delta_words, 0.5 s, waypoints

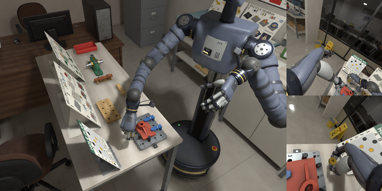R -35 909 668, -1 100 0, -19 0 -98, 22, tips 15 27 124, 24 64 126, 6 63 125, -10 42 56, -22 42 51. L 261 558 612, -82 56 13, 16 1 99, 96, tips 15 12 123, 21 -106 124, 4 -106 125, -13 -107 122, -28 -104 102. Camera 995, 2 68 73, 100 -3 0

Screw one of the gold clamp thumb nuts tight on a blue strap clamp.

R right 78 up 21 away 44 ccw 30 close 15t501511498i499495499m500496498r500501500l500500500 L right 0 tipaway 0
